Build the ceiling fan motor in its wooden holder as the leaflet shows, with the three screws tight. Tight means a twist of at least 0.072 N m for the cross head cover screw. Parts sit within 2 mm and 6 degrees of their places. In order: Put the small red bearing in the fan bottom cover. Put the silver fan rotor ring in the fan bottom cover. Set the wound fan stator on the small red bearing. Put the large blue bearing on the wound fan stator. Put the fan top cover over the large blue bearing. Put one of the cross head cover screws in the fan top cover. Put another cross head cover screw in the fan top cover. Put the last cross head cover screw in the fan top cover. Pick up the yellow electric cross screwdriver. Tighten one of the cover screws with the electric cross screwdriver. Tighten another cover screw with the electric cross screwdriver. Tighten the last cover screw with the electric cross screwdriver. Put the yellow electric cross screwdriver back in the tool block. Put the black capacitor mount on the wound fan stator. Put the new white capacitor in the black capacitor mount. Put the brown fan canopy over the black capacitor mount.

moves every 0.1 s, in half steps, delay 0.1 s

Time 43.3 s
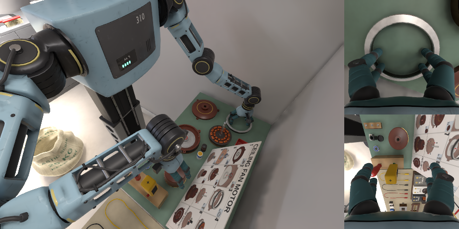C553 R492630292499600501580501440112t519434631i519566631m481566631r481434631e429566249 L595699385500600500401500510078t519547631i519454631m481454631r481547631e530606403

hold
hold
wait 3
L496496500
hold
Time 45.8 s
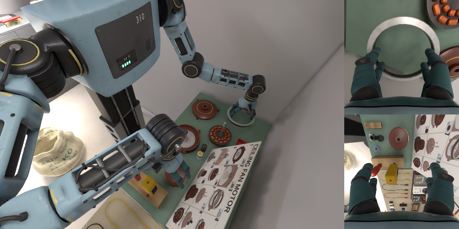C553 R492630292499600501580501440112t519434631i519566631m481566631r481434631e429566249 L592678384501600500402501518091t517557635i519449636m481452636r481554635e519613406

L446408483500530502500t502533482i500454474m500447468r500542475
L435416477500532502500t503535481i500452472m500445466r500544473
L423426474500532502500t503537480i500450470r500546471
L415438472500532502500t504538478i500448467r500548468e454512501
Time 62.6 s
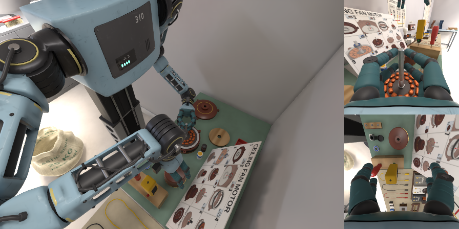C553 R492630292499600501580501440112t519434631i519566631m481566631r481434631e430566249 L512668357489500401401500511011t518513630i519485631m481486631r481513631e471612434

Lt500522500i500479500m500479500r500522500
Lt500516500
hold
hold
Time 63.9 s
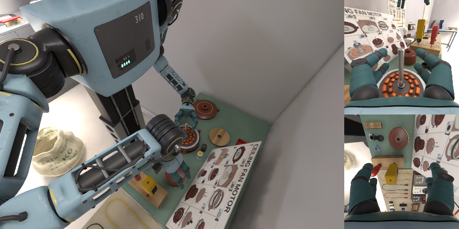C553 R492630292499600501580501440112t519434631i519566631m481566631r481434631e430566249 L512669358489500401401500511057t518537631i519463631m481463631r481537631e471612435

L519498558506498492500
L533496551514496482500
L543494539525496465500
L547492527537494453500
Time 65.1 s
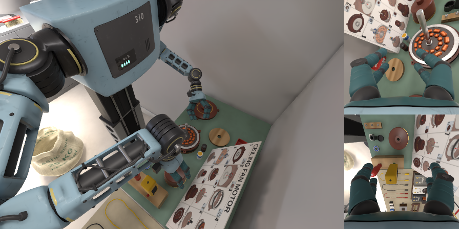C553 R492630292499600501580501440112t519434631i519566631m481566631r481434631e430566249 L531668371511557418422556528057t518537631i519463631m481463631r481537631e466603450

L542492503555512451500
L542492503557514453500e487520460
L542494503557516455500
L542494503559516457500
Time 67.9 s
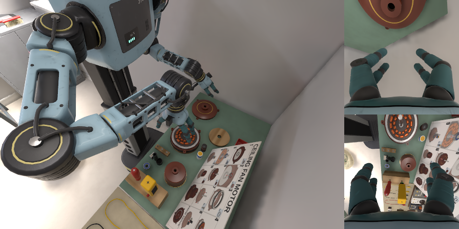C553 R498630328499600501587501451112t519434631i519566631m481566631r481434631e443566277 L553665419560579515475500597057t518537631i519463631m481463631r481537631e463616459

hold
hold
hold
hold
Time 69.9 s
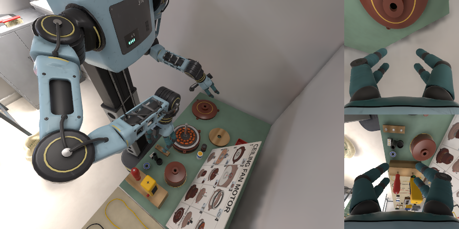C553 R481649324481596479583504445050t519468631i519535631m481535631r481465631e444574279 L554666418559579515475500597057t518537631i519463631m481463631r481537631e463616459

R444564493476506515500e516532518
R444564493476506515500t500506499i500493499m500493499r500507499
R444564491476506515500t500501500i500499500m500499500r500501500
R446564491476506515500i500499500m500499500r500501500
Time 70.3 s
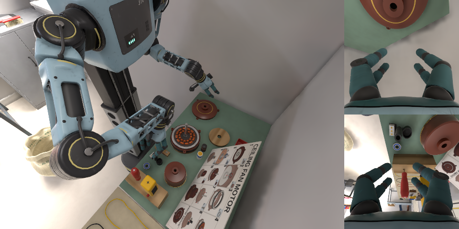C553 R471661322471590467580504441040t519473631i519529631m481529631r481471631e447580283 L554666418559579515475500597057t518537631i519463631m481463631r481537631e463616459

R448564493478506513500
R450562493478506513500
R454560495480504510500
R464552497482504510500
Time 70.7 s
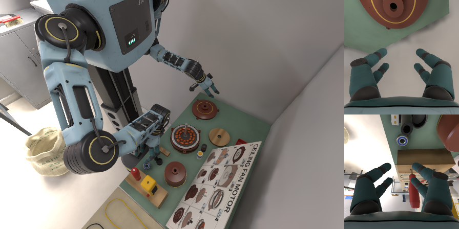C553 R462672320462582456578502437041t519472631i519529631m481529631r481471631e449587288 L554666418559579515475500597057t518537631i519463631m481463631r481537631e463616459

R474542499486502508500
R482532498490502504500
R486526498492502502500
R490518500
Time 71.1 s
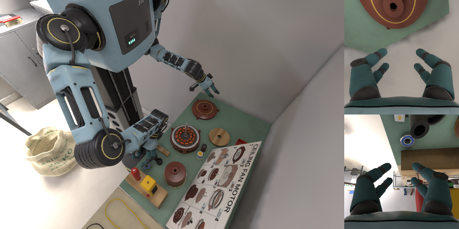C553 R457680320458576450577500436041t519472631i519529631m481529631r481471631e450593293 L554666418559579515475500597057t518537631i519463631m481463631r481537631e463616459

R494508502498500502500
hold
hold
hold
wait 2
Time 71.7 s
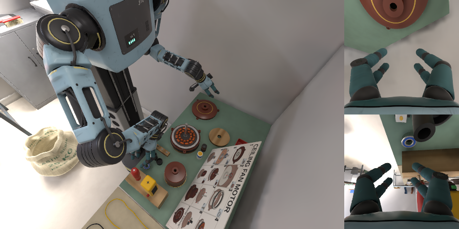C553 R456682320457574449576500436041t519472631i519529631m481529631r481471631e450595294 L554666418559579515475500597057t518537631i519463631m481463631r481537631e463616459

R500500502
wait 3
R510510492
R518524486e514502508
R520538484e516508516
R514548490500500498500e515514522
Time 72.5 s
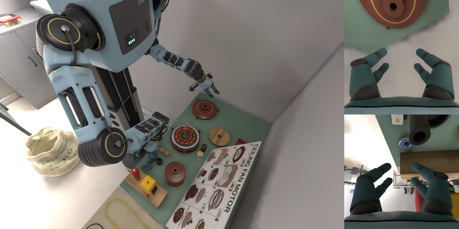C553 R458683318457574449576500436041t519472631i519529631m481529631r481471631e451595295 L554666418559579515475500597057t518537631i519463631m481463631r481537631e463616459

R506552496
R502550500
R498542502500500498500
R498532502
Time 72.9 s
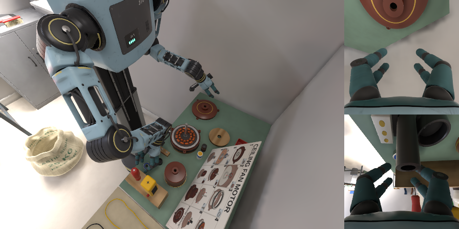C553 R460692317457574449576500435041t519472631i519529631m481529631r481471631e454598299 L554666418559579515475500597057t518537631i519463631m481463631r481537631e463615459

R498518502
hold
hold
Rt500499500
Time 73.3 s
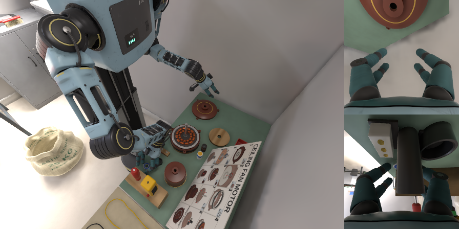C553 R460697317457574449576500435041t518472631i519529631m481529631r481471631e454600302 L554666418559579515475500597057t518537631i519463631m481463631r481537631e463615459

hold
Rt500505500i500495500m500495500r500505500
hold
Ri500495500m500495500r500505500
Rt500505500i500494500m500494500r500505500
Rt500505500i500494500m500494500r500505500
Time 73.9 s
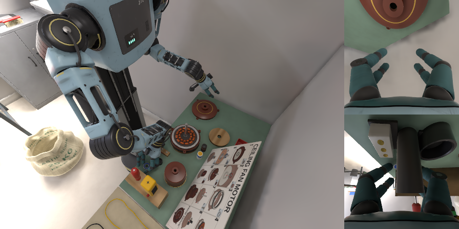C553 R460697317457574449576499435035t518475631i519526631m481525631r481475631e454600302 L554666418559579515475500597057t518537631i519463631m481463631r481537631e463616459

Rt500503500m500495500r500505500
R498502500t500500499i500499500m500494500r500505500
Ri500499499m500495500r500505500
Rm500494500r500505500
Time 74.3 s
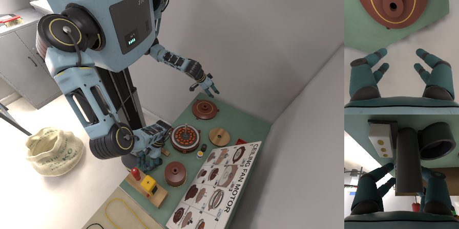C553 R460696317457574449576499435032t518477631i519525632m481518631r481481631e454600302 L554666418559579515475500597057t518537631i519463631m481463631r481537631e463616459

Rm500494500r500505500
Rt500499500m500495500r500505500
Rm500494500r500505500
Ri500499500m500494500r500505500
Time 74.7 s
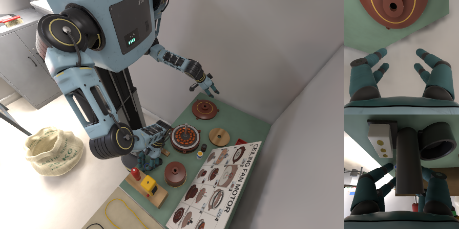C553 R460697317457574449576499435033t518476631i519526631m481512631r481487631e454600302 L554666418559579515475500597057t518537631i519463631m481463631r481537631e463616459

Rm500494500r500505500
Rr500505500
Rm500499499r500501499
Rt500504500i500493499m500494497r500506497
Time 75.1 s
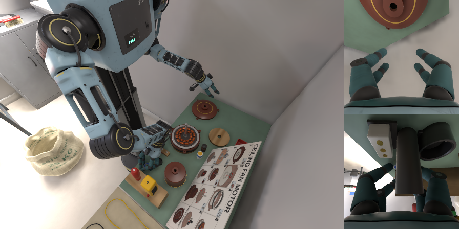C553 R460697317457574449576499435034t518476631i519526631m481506632r481492632e454600302 L554666418559579515475500597057t518537631i519463631m481463631r481537631e463616459

Rt500507498i500488497m500488494r500511494
R498498500t500509497i500484495m500486492r500514493
R498480500i500485496m500487493
R498460500t500508498i500485496m500486493r500514494
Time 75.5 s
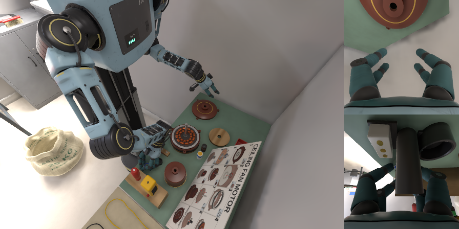C553 R460696317457574449576499435030t518478630i519524630m481504630r481493630e454600302 L554666418559579515475500597057t518537631i519463631m481463631r481537631e463616459

R498444502t500505499i500490498m500491496r500509496
R502438506500502500500t500507499i500489497m500490495r500511495
R518432518502508496500t501508498i500488496m500488494r500512494
R539428533504518492500t501509498i500486496m500486493r500514494e514474482
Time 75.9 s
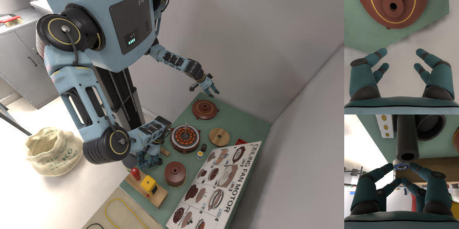C553 R460687317457575449576499435030t518477630i519523631m481505630r481493630e452597297 L554666418560579515475500597057t518537631i519463631m481463631r481537631e463616459

R553428543506534486500
R559434549508548480500
R561440549510558480500
R559444549510562480500
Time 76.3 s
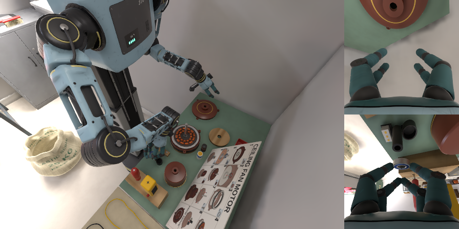C553 R470675325456581462560495420030t519477631i519523631m481505630r481493631e454593294 L554666418559579515475500597057t518537631i519463631m481463631r481537631e463616459

R559448547510564484500
R559450547510564488500
R559452547510564492500e512496502
R559454549510564496500e514496504
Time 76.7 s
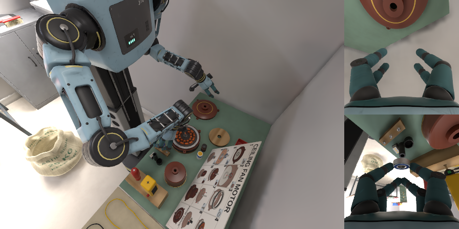C553 R480666334453587485525497403030t519477631i519523631m481505631r481494631e454591293 L554666418560579515475500597057t518537631i519463631m481463631r481537631e463615459

R561456549510566498500e518498508
R561458549510566502500
R561460551510566506500
R561462551510564510500
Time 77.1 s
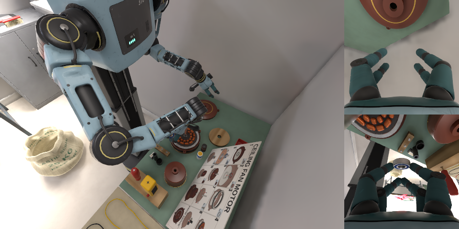C553 R491658343453588510484502401030t519477631i519523631m481505631r481494631e457591294 L554666418559579515475500597057t518537631i519463631m481463631r481537631e463616459

R563466553510562516500
R563470551508562518500
R561480551509558522500
R557492547509554522500t499509497i501486496r500513493
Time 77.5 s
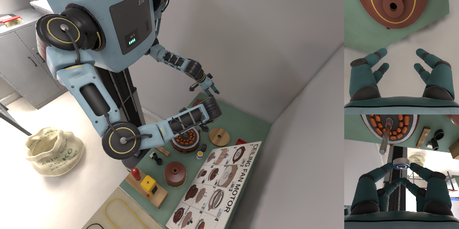C553 R503652352453582533448504415030t519477631i519523631m481505631r481494631e462593299 L554666418559579515475500597057t518537631i519463631m481463631r481537631e463616459

R541504535506542518500i501486496
R522514521504528512500i502486496
R508512510502514506500i502486496
Ri502486496
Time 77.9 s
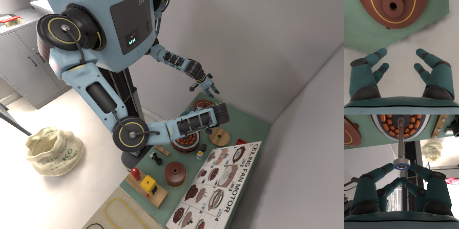C553 R510653358453575547429500430029t518478630i519523631m481505631r481494630e466595305 L554666418559579515475500597057t518537631i519463631m481463631r481537631e463616459

Rt500505499i502490498m500490496r500509496
Rt500503500i502494499m500494498r500505498
Ri502494499
R498502500i502494498
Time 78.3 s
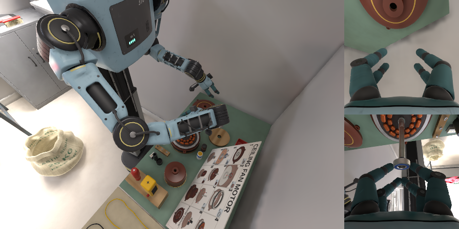C553 R510654359454574548428500431031t518477631i519524631m481505631r481493631e466595305 L554666418559579515475500597057t518537631i519463631m481463631r481537631e463616459

R498508500i502494498
R498516500i502494499
R498530500i502494499
R498546500i502494499
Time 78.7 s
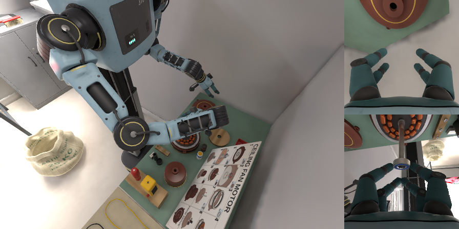C553 R510656358454575548428500431031t518477631i519524631m481505631r481493631e466596306 L554666418559579515475500597057t518537631i519463631m481463631r481537631e463616459

R500560500i502494499
R500568500t500505499i502492498m500492496r500507497
R498572500t500506498i501491497m500491495r500509496
R498572500t500507498i501489497m500489495r500510495
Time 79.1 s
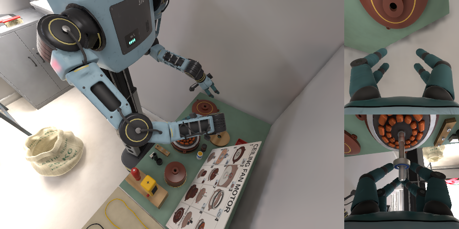C553 R511666358453574548428500431031t518477631i519524631m481505631r481493631e468598310 L554666418559579515475500597057t518537631i519463631m481463631r481537631e463616459

R498560500t500508497i501488496m500488494r500512494
R498548500t500509497i501486496m500487493r500513493
R498532500i501485496m500486493
R498522500i501485496r500513494
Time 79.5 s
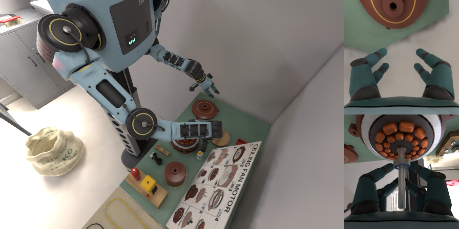C553 R510677358453574548428500431029t518478630i519523631m481504631r481493630e470600317 L554666418559579515475500597057t518537631i519463631m481463631r481537631e463616459

R498518500i501485496
R498516502t500505499i501490497m500491495r500509496
R498518500t500503500i501494499m500494498r500506498
R498518500i501494499
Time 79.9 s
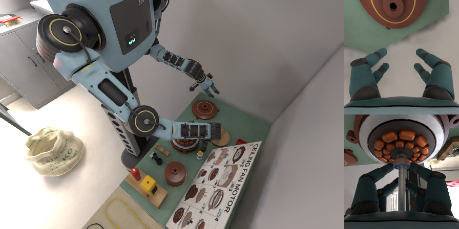C553 R510680358454574548428500431030t518477630i519523631m481505631r481493631e471601320 L554666418559579515475500597057t518537631i519463631m481463631r481537631e463616459

Ri501494498m500494497
R498506500i501494498
Ri501494498
Ri501494499
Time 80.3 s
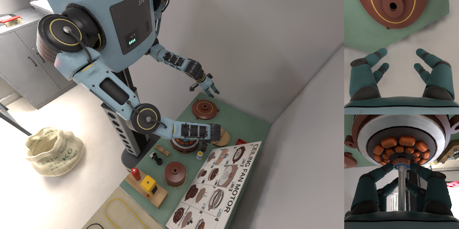C553 R510683358454574548428500431031t518477631i519524631m481505631r481493631e472601322 L554666418559579515475500597057t518537631i519463631m481463631r481537631e463616459

Ri501494499
Rt500503499i501496499m500495498r500505498 L498502498
Rt500501499i500498499m500498499r500502499 L492520492500494500500
Rt500499500i500501500m500501500r500499500 L486542484500488500500
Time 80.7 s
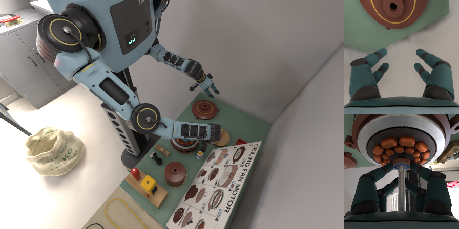C553 R511683358454575548428500431031t518477631i519524631m481505631r481493631e472601322 L554666418559579516475500597057t518537631i519463631m481463631r481537631e463616459

Rt500497500i500503500m500503500r500497500 L479568476498482500500
R498498500t500495500i500505500m500505500r500495500 L475584471498478498500
Rt500490500i500510500m500521500r500480500 L477580477498480498500
Rt500495500i500505500m500521500 L484562482498486500500
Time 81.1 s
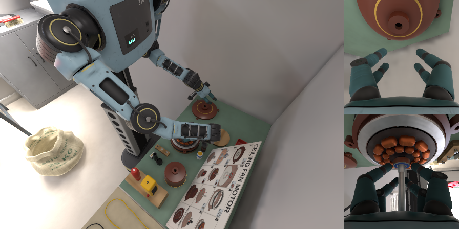C553 R511683358454575548428500431039t518473631i519528631m481509631r481489631e472601322 L551678414558579522464500593057t518537631i519463631m481463631r481537631e463616453

Rt501500500i500499500 L492536492500492500500
R500496500i500497500
R510480490
R523460475m500501500
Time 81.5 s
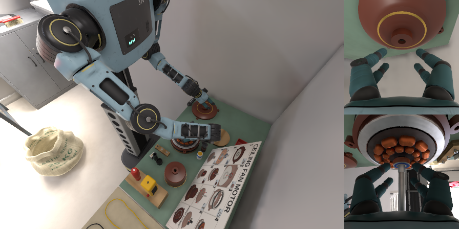C553 R511682358454575548428500431043t519470631i519530631m481528631r481472631e472601322 L549685413557578525459500591057t518537631i519463631m481463631r481537631e465617448

R535438461t500501500
R541426453e521464470
R533424459500498498500
R517426466500496496500
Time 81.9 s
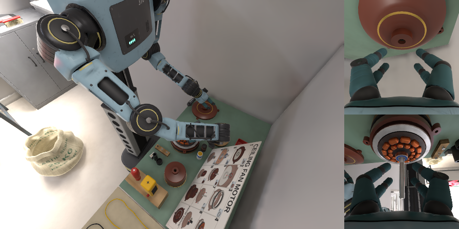C553 R517672351454575548428500431042t519471631i519529631m481528631r481471631e474597318 L549685413557579525460500591057t518537631i519463631m481463631r481537631e465617448

R487430460500486484500
R457434449497474470500
R425456436493462458500
R406480430491454450500 L496498500
